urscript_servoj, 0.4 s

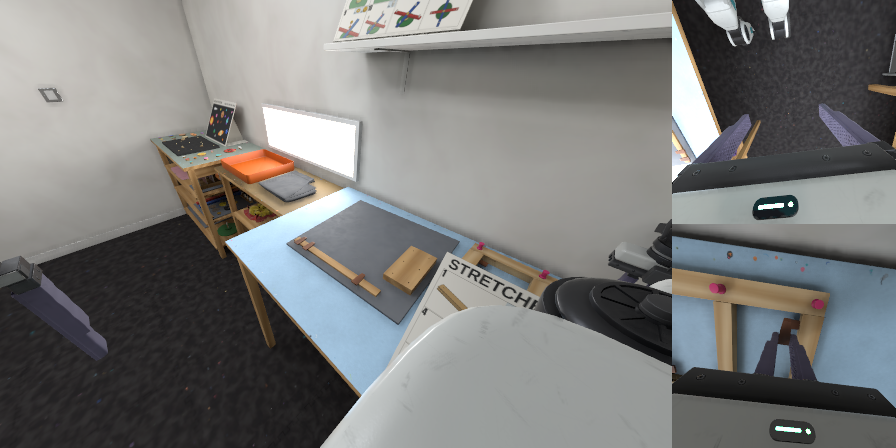R joints 82 133 -109 57 -71 73 13, -109 -769 871, 1 0 -100, -100 3 -1, 21. L joints 110 31 -87 99 -71 100 -110, 426 113 1088, 0 0 -100, 0 100 0, 128. Torso joints 368. Base. Head -45 35. Camera 132 -62 1355, 58 -58 -57, -71 -71 0
servoj([1.4344, 2.3173, -1.8984, 0.9998, -1.2444, 1.2667, 0.2198]) # right
rq_move(214) # right
servoj([1.9201, 0.5428, -1.5221, 1.7341, -1.2354, 1.7420, -1.9136]) # left
rq_move(0) # left
set_torso([0.368])
set_base([0.000, 0.000, 0.0000])
set_head([-0.7843, 0.6109])

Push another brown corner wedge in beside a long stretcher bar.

servoj([1.4424, 2.3100, -1.9100, 0.9840, -1.2482, 1.2595, 0.2109]) # right
rq_move(255) # right
set_head([-0.7831, 0.6111])
